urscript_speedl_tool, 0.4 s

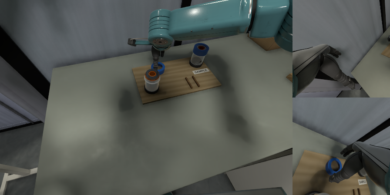R 49 382 456, 0 100 0, 23 0 97, 84, tips 15 -3 124, 21 96 125, 4 96 125. L -280 18 339, 0 100 0, 7 0 -100, 96, tips 15 12 123, 21 -106 124, 4 -106 125. Camera 1281, 0 82 57, 100 0 0

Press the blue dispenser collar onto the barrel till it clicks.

speedl(in_tool([0.002, -0.003, 0.028, 0.00, 0.00, 0.00]), a=5) # right
rq_move(63) # right
set_thumb([0.000, 0.016, 0.000]) # right
set_index([0.000, -0.015, 0.000]) # right
set_middle([0.000, -0.013, 0.000]) # right
speedl(in_tool([0.000, 0.000, 0.000, 0.00, 0.00, 0.00]), a=5) # left
rq_move(0) # left
set_thumb([0.000, 0.000, 0.000]) # left
set_index([0.000, 0.000, 0.000]) # left
set_middle([0.000, 0.000, 0.000]) # left
